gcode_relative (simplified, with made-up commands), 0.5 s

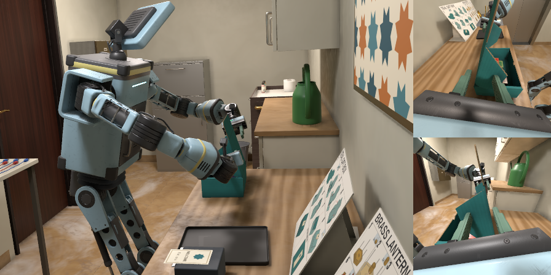R 490 -82 174, -5 100 -2, 95 6 29, 47. L 483 211 182, 17 -90 -40, -96 -5 -28, 48. Base. Camera 725 -1728 612, -19 96 -21, 98 18 -6

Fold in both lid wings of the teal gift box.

T1 G91 G1 X18.4 Y22.3 Z5.8 A-0.4 B3.9 C0.0 S40.7
T2 G91 G1 X6.3 Y-16.5 Z1.8 A0.1 B4.8 C-0.1 S46.3
